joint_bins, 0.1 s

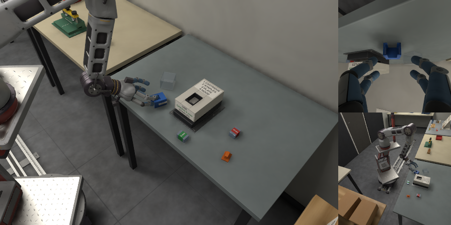R joints -30 68 132 6 -77 -88, 621 243 70, 77 33 -54, -40 92 -1, 74, tips 18 -45 147, 18 45 147, -18 45 147, -18 -45 147. Torso joints 589. Base. Camera 682 -541 829, 2 66 -75, 100 -3 0

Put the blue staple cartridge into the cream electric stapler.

130 133 121 127 129 129 148 128 128 128 128 127 128 128 127 128 128 129 128 128 128 128 128
